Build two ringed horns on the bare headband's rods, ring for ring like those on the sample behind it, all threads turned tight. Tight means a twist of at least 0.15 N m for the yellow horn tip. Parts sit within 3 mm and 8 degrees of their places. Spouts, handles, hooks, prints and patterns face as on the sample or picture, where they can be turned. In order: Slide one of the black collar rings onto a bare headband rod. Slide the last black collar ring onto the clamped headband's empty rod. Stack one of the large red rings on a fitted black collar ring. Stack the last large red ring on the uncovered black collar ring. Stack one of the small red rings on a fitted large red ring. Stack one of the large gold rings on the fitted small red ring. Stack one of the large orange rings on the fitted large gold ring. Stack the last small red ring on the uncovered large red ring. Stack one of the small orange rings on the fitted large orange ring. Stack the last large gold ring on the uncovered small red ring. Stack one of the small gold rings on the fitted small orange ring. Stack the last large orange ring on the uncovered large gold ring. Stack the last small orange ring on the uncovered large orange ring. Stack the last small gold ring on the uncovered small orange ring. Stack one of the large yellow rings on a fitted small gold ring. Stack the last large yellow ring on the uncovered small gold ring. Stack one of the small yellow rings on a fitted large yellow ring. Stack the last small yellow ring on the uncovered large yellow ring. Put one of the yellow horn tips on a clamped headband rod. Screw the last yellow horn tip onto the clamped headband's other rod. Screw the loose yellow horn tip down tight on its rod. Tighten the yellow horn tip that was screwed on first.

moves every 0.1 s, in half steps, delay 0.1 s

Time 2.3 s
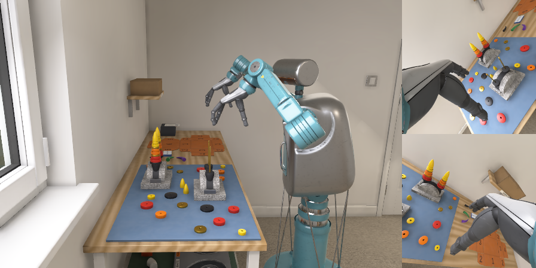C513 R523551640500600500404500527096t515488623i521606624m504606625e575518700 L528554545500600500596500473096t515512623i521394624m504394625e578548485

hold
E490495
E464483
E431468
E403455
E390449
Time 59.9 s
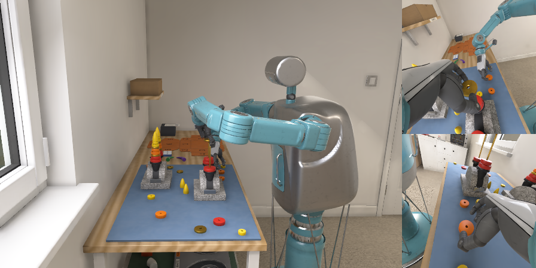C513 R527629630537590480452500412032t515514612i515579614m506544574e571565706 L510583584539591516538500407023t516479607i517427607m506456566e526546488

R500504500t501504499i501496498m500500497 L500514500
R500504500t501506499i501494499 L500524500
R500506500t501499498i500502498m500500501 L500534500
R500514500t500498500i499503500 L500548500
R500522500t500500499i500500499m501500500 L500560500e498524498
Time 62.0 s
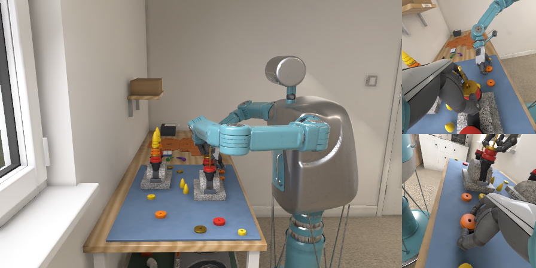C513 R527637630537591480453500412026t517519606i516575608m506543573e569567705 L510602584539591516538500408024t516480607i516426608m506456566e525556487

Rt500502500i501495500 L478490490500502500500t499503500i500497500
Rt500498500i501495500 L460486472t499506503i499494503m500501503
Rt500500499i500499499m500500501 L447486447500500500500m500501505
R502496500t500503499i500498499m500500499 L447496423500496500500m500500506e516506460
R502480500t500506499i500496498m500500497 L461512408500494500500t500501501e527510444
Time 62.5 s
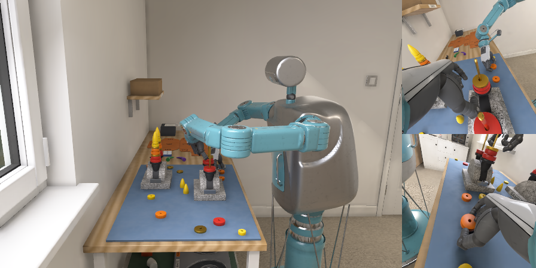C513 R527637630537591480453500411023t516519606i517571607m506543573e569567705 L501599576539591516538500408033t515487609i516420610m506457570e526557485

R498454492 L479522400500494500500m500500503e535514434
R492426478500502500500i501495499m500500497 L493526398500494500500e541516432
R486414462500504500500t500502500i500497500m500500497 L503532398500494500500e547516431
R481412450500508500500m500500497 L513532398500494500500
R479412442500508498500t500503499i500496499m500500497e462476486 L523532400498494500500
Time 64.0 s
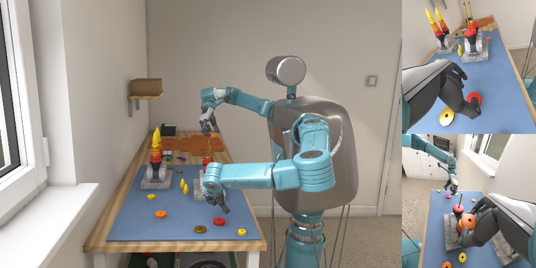C513 R513579591534591475440500420022t517521607i517571608m506544567e545545689 L517624506536591522553500415034t515487610i516419611m506457574e571565442

R483516454 L500518496
R492526480498502502500t500503499i501495498m500500499
Rt500502499i501496498
hold
R500500500 L500500500
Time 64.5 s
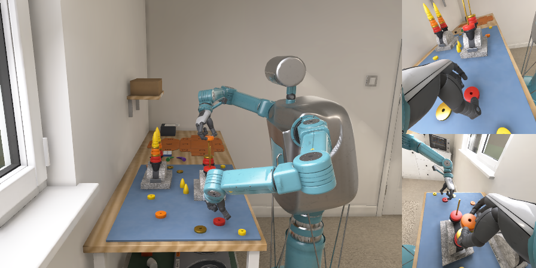C513 R510581583533591474438500422022t517521607i517571608m506544566e537543681 L517628505536591522553500415034t515487610i516419611m506457574e572566442

Ri500496499m500500501
hold
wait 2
R498502502 L500502500
R498504502 L500504500
R498504502 L500504500
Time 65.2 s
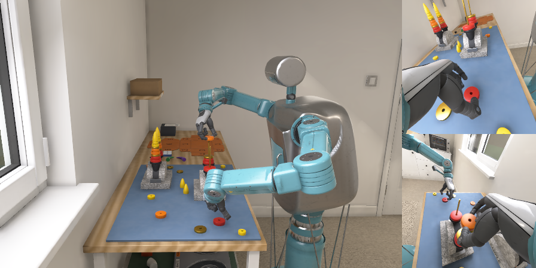C513 R510581583533591474438500421022t517521607i517571608m506544567e538544681 L517628505536591522553500415034t515487610i516419611m506457574e572566442

R500506500 L500504500
R500508500 L500504500
R500510500 L500504500
R500510500 L500504500
R500514500 L500504500
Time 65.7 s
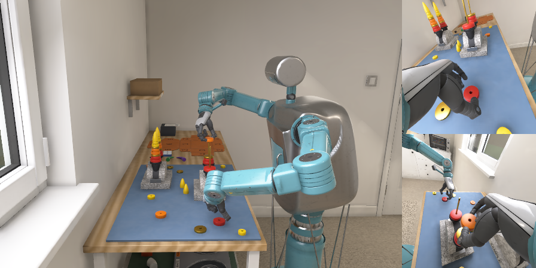C513 R510583583533591474438500421022t517521607i517571608m506544567e537545682 L517629505536591522553500415034t515487610i516419611m506457574e571566442

R500522500 L500506500
R500534500 L500506500
R500548500 L500514500
R502558500e496518498 L500520500
R500548500 L500522500
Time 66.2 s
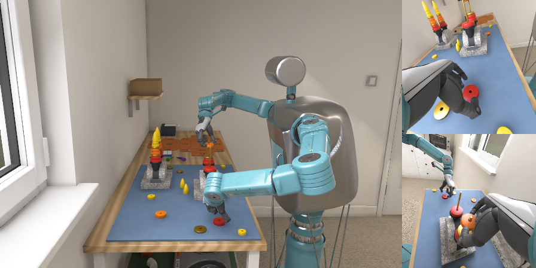C513 R510590583533591474438500421022t517521607i517571608m506544567e537548682 L517631505536591522553500415034t515487610i516419611m506457574e571567443

R500534500 L498520500
R500520500 L498518500
R500512500 L500514500
R500508500 L500510500
R500506500 L500508500
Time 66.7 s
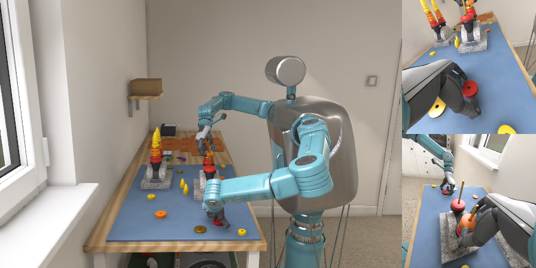C513 R510599583533591474438500421022t517521607i517571608m506544567e537551682 L517636505536591522553500415034t515487610i516419611m506457574e570569443

hold
hold
Rt500501499i501497499 L502504500500498500500t500497497i500503497
R500502500500498500500t500501500i500499500 Lt501495497i501505497
Rt500499500i500501500 L504506502
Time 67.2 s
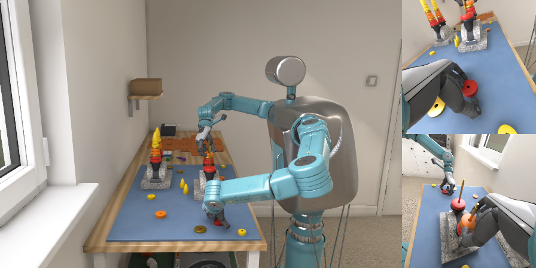C513 R510600583533591474438500421022t517521607i517571608m506544567e536551682 L517637505536591522553500415033t516487609i516420610m506457574e570569443

R498500502t500498500 Lt501495499i501504500
R488494510t500497500i500502500 Lt500495499i500505500
R476488524500502500500t499497500i500502500 L502504500t500495500i500505500
R465490548t499495502i499506501m500500501 Lt500501500i500501500
R465500572t499496501m500499504 L502500500t500499500i500502499
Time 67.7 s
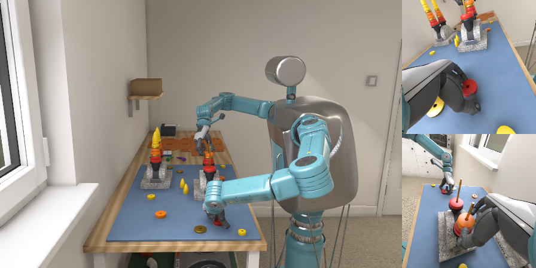C513 R508598585533591474438500421026t517518607i517574608m506544567e537552683 L517637506535591522554500416023t516480607i516427608m506457573e570569443

R483520584m500499505 L502486500t500497499i501504498m500500498
R509542582m500500505e549522547 L500466504t500494499i501506498m500500497
R537558560 L498436520500498500500t500497499i500503499
R560564539m500500502 L496416538500496500500t500498499m500500497
R572566521t500501500 L493410556500494500500m500500497
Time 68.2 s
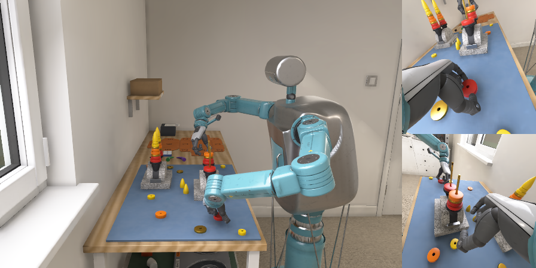C513 R507605604533591473438499422032t516514608i516579609m506544573e548557694 L517630507535591522554500416023t516480607i517428607m506457571e571567443

R576566511m500500501 L491412566500494498500m500500497
R570568505 L491414572500494498500t501497499i501504499m500500497e466474512
R558568503 L489414574502494500500m500500497
R538558502 L489414574502492500500t501496499i501505499m500500497
R518544500 L491416574500492500500t500496499i501506498m500499498
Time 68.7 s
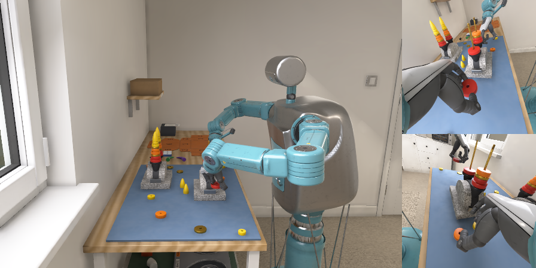C513 R524623607533591474438500422031t516515608i516579609m506544574e558564700 L515607524534591524558499419023t517480606i517427607m506457566e565561445

R504526500 L491416574500492500500i501505499m500499498
Re494496498 L491416574502494500500e452460531
L491414574502494500500t500495499i500506499m500499499
L489420576500492500500t500496499i500505498
L489442586500492500500t500498500i500503499
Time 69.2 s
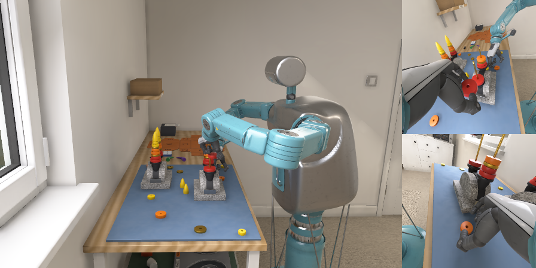C513 R526629607533591474438500421031t516515608i516579609m506544574e558565700 L513585543533591526563500423023t517480606i517427608m506455563e552552452

L489472592t500499499i500502499m500500501
L491504568502496500500m500501502
L496526538m500501503
L498524512t500498500i501504499
L500510504t500499500i501503499
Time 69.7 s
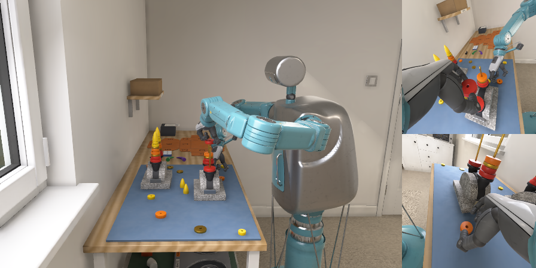C513 R526629607533591474438500421031t516515608i516579609m506544574e558565700 L510580561532591528567499426023t517480606i516427608m506456565e540547464

hold
hold
hold
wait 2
R500502500i500499500 L500502498
R500504500t500503500i500497500m500500499 L498504498e502492500
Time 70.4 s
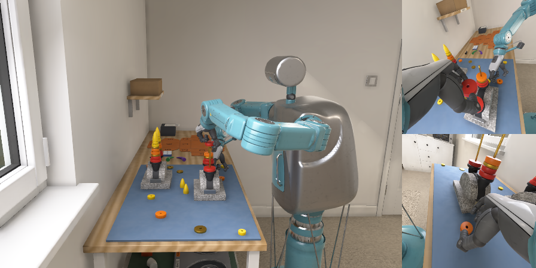C513 R526629607533591474438500421031t516515608i516579609m506544574e558565700 L510581562532591528567500426023t517480606i517427607m506456566e540547464

R500506500t500501500i500499500m499500500 L500506498e502494500
Rt500502500i500498500m500500499 L500506500
R500504500t500504500i500497499m500500497 L500506500
R500504500t500505499i501495498 L500508500
R500506500t501506498i501494498m500500497 L500510500
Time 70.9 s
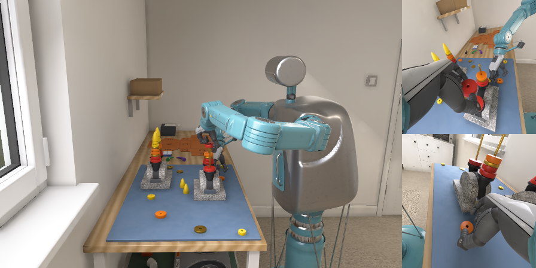C513 R526630607533591474438500421026t516519608i516575608m506544572e558565700 L510583562532591528567500426023t517480606i517427607m506456566e540547464

Rt500498499i500502500m500500503 L500514500
R500504500 L500524500
R500504500 L500534500
R500506500 L500548500
R500506500 L500560498
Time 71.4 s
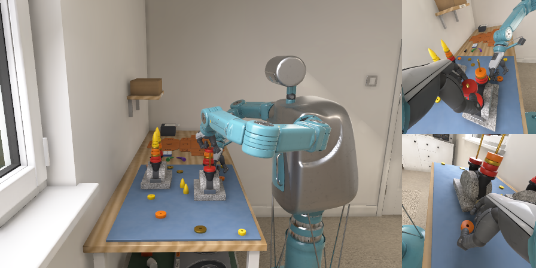C513 R526631607533591474438500421027t516518606i516576608m506544574e557566700 L510589562532591528567500426023t517480606i517427607m506456566e540549463

R500512500 L500564500
R500518500 L500558500
R500520500 L500542500
R500520500 L500528500e500504498
R502516500 L500516500
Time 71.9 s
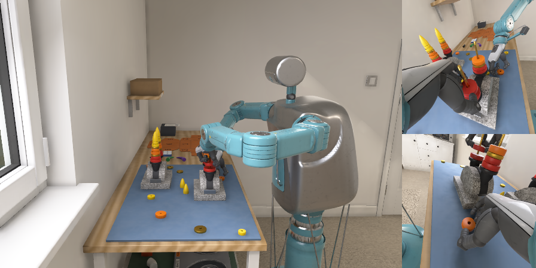C513 R526635607533591474438500421027t516518606i516576608m506544574e557567699 L510603562532590528567500426023t517480606i517427607m506456566e540557463

R500512500 L500508500
R500508500 L500506500
R500506500 L500506500
hold
hold
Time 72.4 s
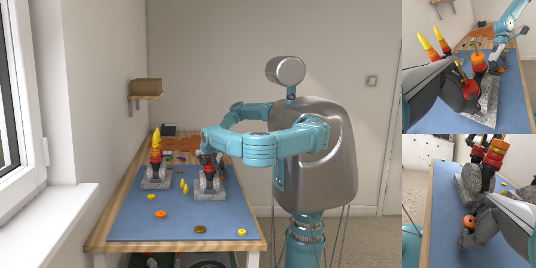C513 R526637607533591474438499421027t516518606i516576608m506544574e556568699 L510605562532591528567500426023t517480606i517427607m506456566e540557463

Rt500503500i500497500 Li500502500
R500502500500498498500t501505500i501495500 L500502500500498500500t500499500i500501500
Lt500501500i500499500
Ri501495500 L498500498t500502500i500499500
Ri500495500 L486494486t499503500i500498500
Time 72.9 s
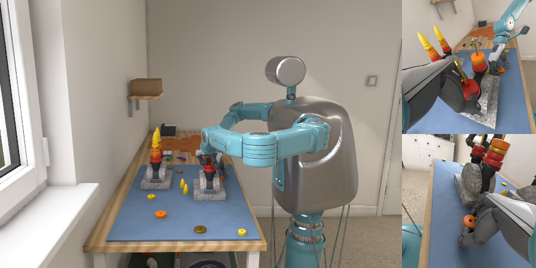C513 R526637607533591474439500421021t517522607i517571608m506544573e556568698 L510605562531591529567500426024t517480606i517426607m506456566e540557463

Rt500501500i500495500 L474486470500502500500t498503501i500498500
Rt499496500i500495500 L465488442t499505503i499494503m500500501
R502500500t500500499i500499499 L463498416m500501504
R502486500t500503499i500498499m500500499 L473514400t500503502m500500506
R502464500t501507499i501496498m500500497 L485528396i499499501m500500506
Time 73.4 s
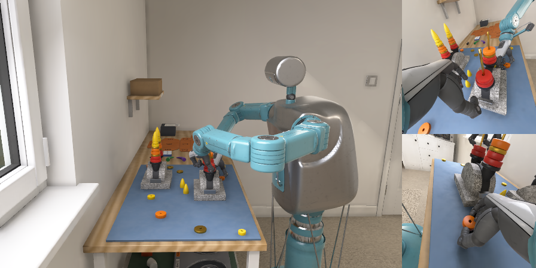C513 R527637607533591474439500421019t516521606i517567608m506544574e556568699 L503603548532591528567500426032t516486609i516420610m506457569e544558458

R500432500t500504499 L493536394e556514459
R498406498i501496499m500500497 L497538394m500500502e556510463
R492394490t500501499i500497499m500500497 L497538394m500500501e548510471
R486392480i500496499m500500497 L495538394
R482392474t500502499m500500497 L495538394
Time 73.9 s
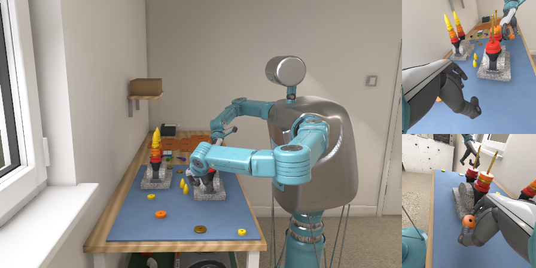C513 R526616606533591474439500421017t517524606i517567608m506544569e558562700 L501613520532590529567500426033t516487609i515420611m506456574e559562448

R480392472t500503499i501495498m500500497e472456482 L495538396
R480394470t500501500i501497499e470454480 L497544402
R478394468500502500500e468452474 L495548412
R476398464t499501499e466452470 L497548440
R473406458m500500501 L498542470
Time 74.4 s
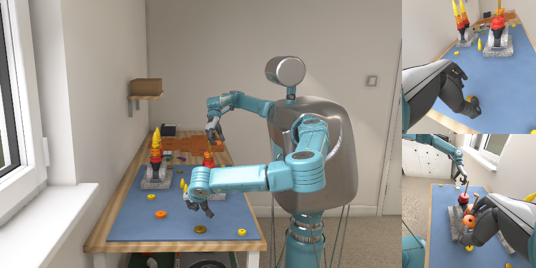C513 R520588598533591474438500421017t517524607i518567608m506544566e552551696 L500624495532590529567500426033t516487609i515420611m506456574e566566444

R459438440 L500528492
R451474427
R461508442i500496498
R478528468t500502499i500495498 L500500500
R492524490t500503499m500501499
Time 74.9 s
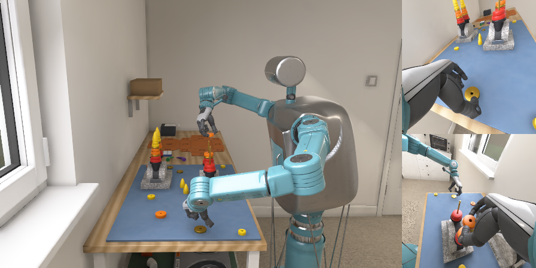C513 R511579584534591474438501421017t517524606i517567608m506544567e539543682 L500628493532590528567500426033t516487609i515420611m506456574e566568445

R498510498t500501500i501496499
Rt500501499
R500502500m500500501
Rm500499501
hold
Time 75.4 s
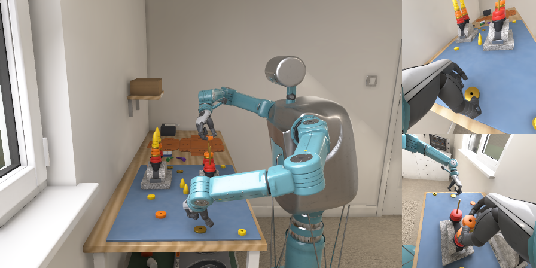C513 R510581583533591474438500421017t517524607i518567608m506545566e537545681 L500628493532591528567500426033t516487609i515420611m506456574e566568445

hold
R498500500 L500502500
R498502498 L500504500
R498504498 L500506500
R500506500
R500508500 L500504500
R500510500 L500504500
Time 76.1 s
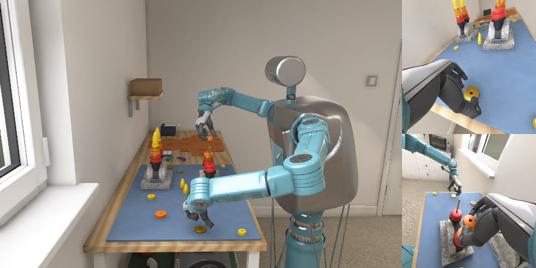C513 R510582583533591474438500422017t517524606i518567608m506544567e537545681 L500629493532591528567500426033t516487609i515420611m506456574e566568445

R500512500 L500504500
R500514500 L500504500
R500522500e500502500 L500504502
R500532500 L500506500
R500540500 L500514500
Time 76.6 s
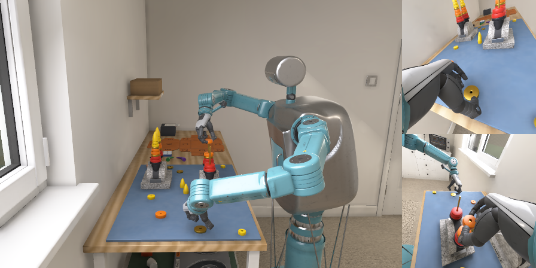C513 R510586583533591474438500422017t517524606i518567608m506544567e537546681 L500630493532591528567500426033t516487609i515420611m506456574e566568445

R500544500 L500522500
R500534500 L498522500
R500524500 L498520500
R500514500 L500516500
R500510500 L500514500
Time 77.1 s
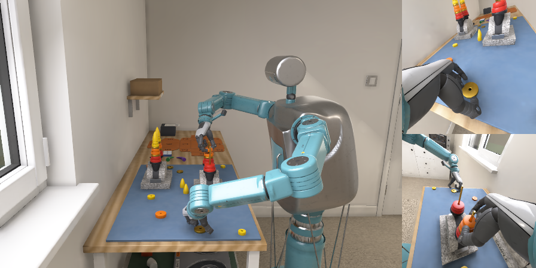C513 R510595583533591474438500421017t517524607i518567608m506544567e536550682 L500635493532590528567500426033t516487609i515420611m506456574e565570446

R500506500 L500510500
R500504500 L500508500
hold
Lt499500501
hold
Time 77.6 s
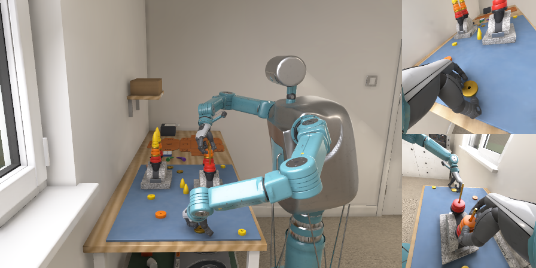C513 R510596583533591474438500421017t517524606i518567608m506544567e536551682 L500637493531591529567500426033t516487609i516420610m506456574e564571446

Li499499501
hold
Ri500498499 Lt500495497i500504497
R500500500500498500500t500500501i500499500 L502508500500498500500i501504497
Rt500499500i500501500 L504508500
Rt500498500i500502500 L504506500t500496499i500503499
R492498506t500497500i500503500 Lt501495500i501505500
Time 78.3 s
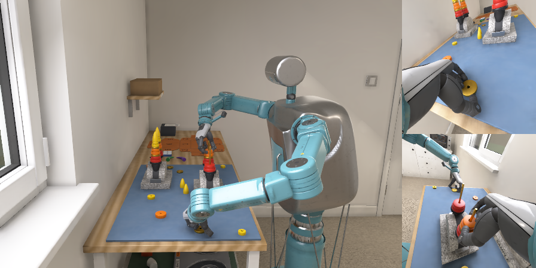C513 R510596583533591474439500421018t517523607i517568608m506544567e536551682 L500637493531591529567500426027t516482606i516424608m506456574e565571446

R480492516t500496500i500503500 L500504502
R464490534t499494500i499507500m500500503 Lt500499500i500500501
R445496555500496500500t499497500m500500505 Li500501500
R439512569500490500500m500500506 L502494502t499497499i500503499m500500497
R443534575500486500500e506528510 L500478502t499495499i500505498
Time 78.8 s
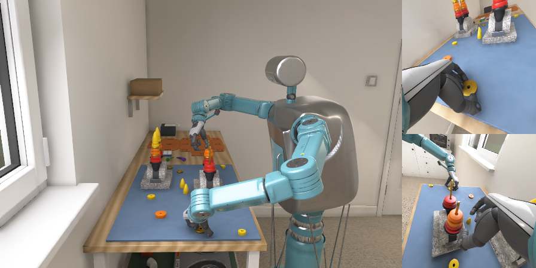C513 R501595592534591475440500420027t516517607i517576608m506544570e538553684 L500637493531591529567500426024t517481606i517427608m506456574e565571446

R451550577500484500500m500500503e504530506 L500454512t500496499i501504498m500500497
R453556577500482500500i500500499 L504430530i500504499m500500497
R453556577500482500500 L507420552i500503500m500500497
R453558575502482500500 L511424570m500500497e498472498
R453556575502482500500 L511428580m500500497
